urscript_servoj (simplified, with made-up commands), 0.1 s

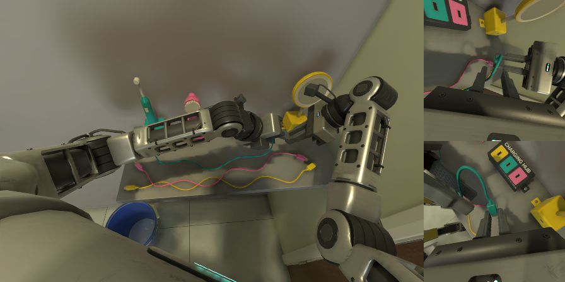R joints 36 -10 4 79 20 -112 100, 510 -76 93, 0 49 -87, 100 0 0, 15. L joints 36 25 -57 108 34 -54 77, 472 -37 117, 50 -61 -61, 0 -71 71, 32. Torso joints 488. Base. Camera 110 26 513, 57 21 -79, 35 -94 0
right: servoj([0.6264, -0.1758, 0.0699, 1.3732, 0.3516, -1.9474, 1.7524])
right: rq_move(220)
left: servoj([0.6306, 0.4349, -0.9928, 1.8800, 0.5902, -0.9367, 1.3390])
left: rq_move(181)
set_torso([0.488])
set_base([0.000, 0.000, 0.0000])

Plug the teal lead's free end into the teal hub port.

right: rq_move(254)
left: servoj([0.6540, 0.4006, -0.9896, 1.8050, 0.6128, -0.9140, 1.3176])
left: rq_move(186)
set_base([0.000, 0.000, -0.0001])
